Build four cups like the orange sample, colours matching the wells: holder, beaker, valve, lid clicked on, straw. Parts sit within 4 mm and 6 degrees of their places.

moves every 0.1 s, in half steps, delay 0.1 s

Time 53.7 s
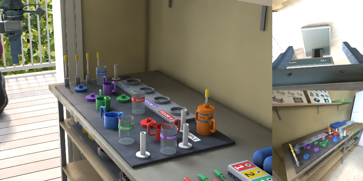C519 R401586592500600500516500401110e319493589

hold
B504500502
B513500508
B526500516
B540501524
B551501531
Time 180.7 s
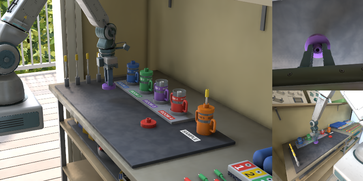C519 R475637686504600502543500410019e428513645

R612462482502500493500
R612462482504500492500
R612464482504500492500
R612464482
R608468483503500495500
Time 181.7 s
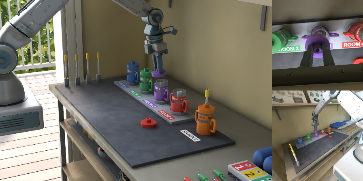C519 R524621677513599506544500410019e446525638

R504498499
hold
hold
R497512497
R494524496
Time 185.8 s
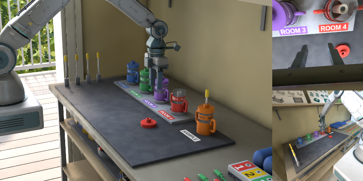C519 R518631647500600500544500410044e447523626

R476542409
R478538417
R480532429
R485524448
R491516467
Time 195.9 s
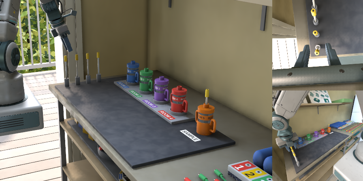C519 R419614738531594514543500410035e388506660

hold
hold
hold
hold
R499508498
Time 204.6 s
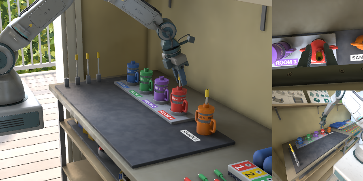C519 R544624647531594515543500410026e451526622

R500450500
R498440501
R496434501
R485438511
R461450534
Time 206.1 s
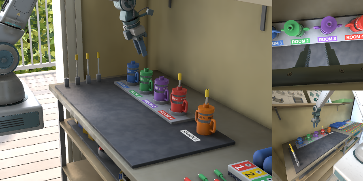C519 R504604681531594515543500410032e420505634

R413508573
R413508573
R413510573
R413510573
R412510571
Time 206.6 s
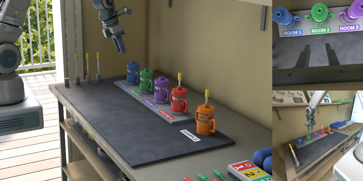C519 R479606702531594515543500410032e408502643

R412510571
R413512573
R413514573
R413514573
R412512571
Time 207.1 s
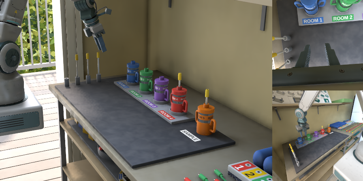C519 R457610721531594514543500410032e400504652

R415512573
R414514571
R420512569
R429512558
R446510546502500499500
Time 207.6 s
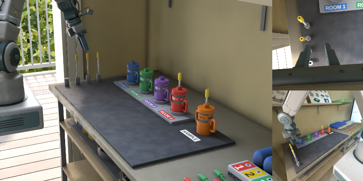C519 R437612738531594514543500410032e394507660

R464506531
R479502518
R492500507
hold
hold
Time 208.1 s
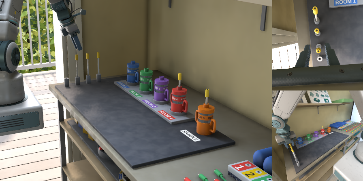C519 R430614744531594515543500410032e390510665

hold
R500510500
R499522498
R499544498
R498558501
R498562501
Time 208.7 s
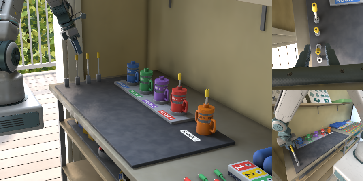C519 R430620743531594515543500410032e390511667

R500554500
R501540497
R500526500501500502478
R500512500
R500504500500500500500
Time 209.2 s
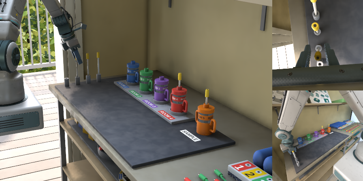C519 R430631744531594515543500410015e391516673

hold
R500502500
R500502500500500500497
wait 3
R500488500
R500474500
R502456499
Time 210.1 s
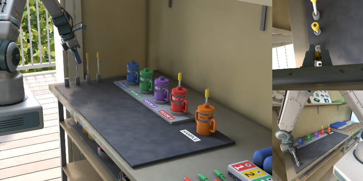C519 R430630744531594515543500410012e390516673

R501446497
R505438496
R514436491
R542438473
R568444456
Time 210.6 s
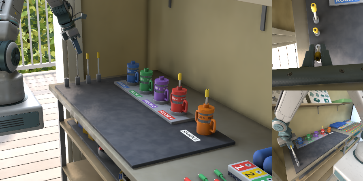C519 R431617743531594515543500410012e391510666

R589456443
R594466439
R595472437
R597476436
R597480436
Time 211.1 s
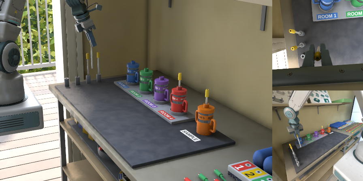C519 R452606729531594515543500410012e398505654

R599482437
R599484437
R599484435
R597486436499500498500
R597488436
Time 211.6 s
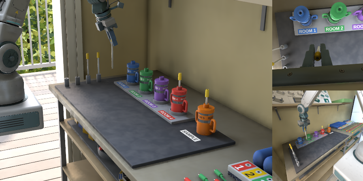C519 R477601712530594515543501410012e407504646

R597490436
R599490435
R599490435
R599490437
R597492436
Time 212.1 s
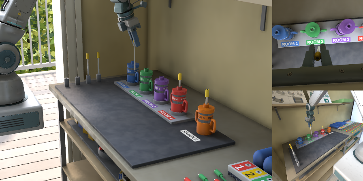C519 R502598696531594515543500410012e418506641

R595494439
R585494444
R570496456
R549496469
R529498480
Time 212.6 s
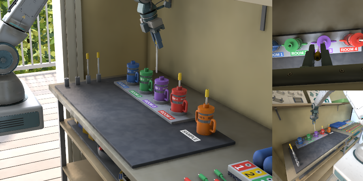C519 R526597680531594515543500410012e433513636

R513500489
hold
hold
hold
R499508503
R499518504498500501500
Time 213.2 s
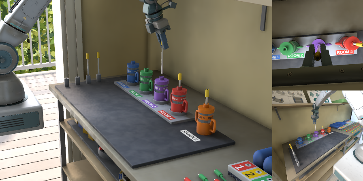C519 R528597678531594515543500410012e434513635

R499524503
R501526502
R500528500
R500532500
R498538501
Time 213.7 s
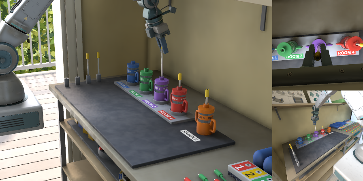C519 R528602679531594514543500410012e435515637

R500542500
R500554500
R500562500
R500564500
R500558500
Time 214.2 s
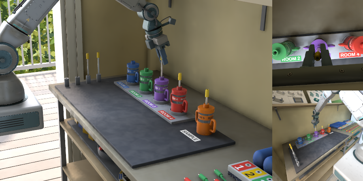C519 R528615679531594514543500410012e439518638

R500544500
R500528500
R499512498
hold
hold
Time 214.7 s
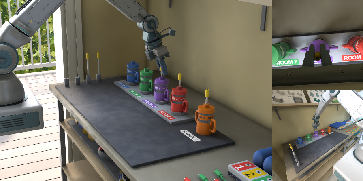C519 R528624679531594514543500410012e442522640

R500502500
R500502500500500500514
hold
hold
hold
R500496500
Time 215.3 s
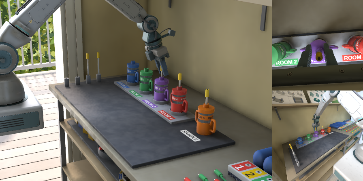C519 R528625679531594514543500410026e442522640

R500486500
R500472500
R500454500
R498442501
R497436503
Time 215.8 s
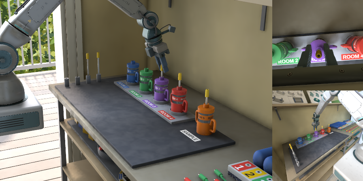C519 R528620679531594514543500410026e441520639

R490436508
R465448527
R441460549500500500503
R420476565
R415486568
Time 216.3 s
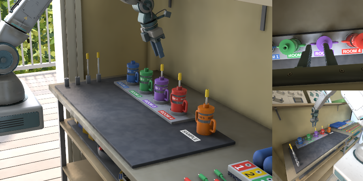C519 R522605684531594515543500410029e432513639

R415496568
R414500571500500500504
R412506571
R413506569
R413508569
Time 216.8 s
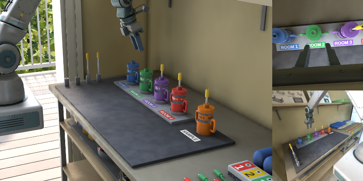C519 R498604704531594514543499410033e417508647

R414510571
R414512571
R416512570
R415514568
R413516569
